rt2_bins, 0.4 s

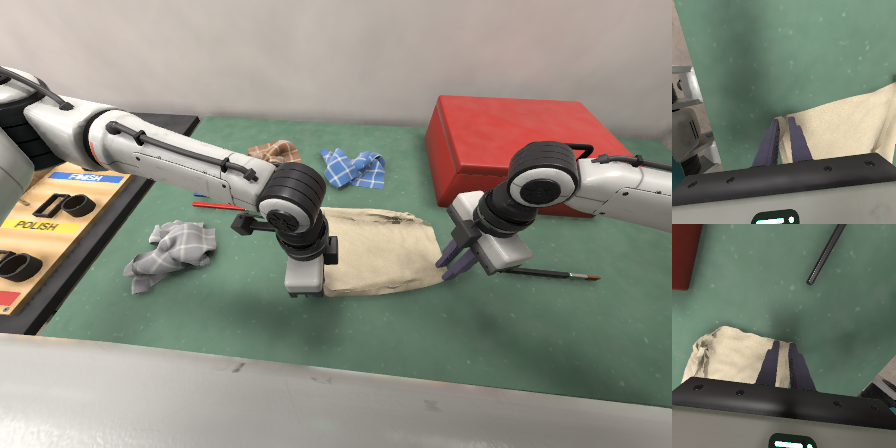R 373 -200 816, -1 5 -100, -95 -32 0, 17. L 312 60 814, 0 -4 -100, 100 9 0, 17. Base. Head 6 54. Camera 142 7 1268, 58 6 -81, 10 -99 0

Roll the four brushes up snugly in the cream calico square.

0 128 128 127 128 128 128 226 128 128 128 127 129 128 228 128 128 128 128 128
